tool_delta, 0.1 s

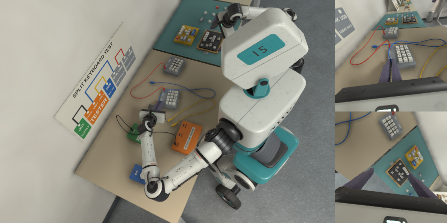R 128 1037 1027, -27 91 31, -24 -37 90, 128. L -211 1171 709, 17 53 83, 98 0 -20, 6. Base. Camera 2017, -12 87 48, 99 14 0

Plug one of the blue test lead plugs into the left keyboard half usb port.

R500500500 L502501499500500500513 B500500500
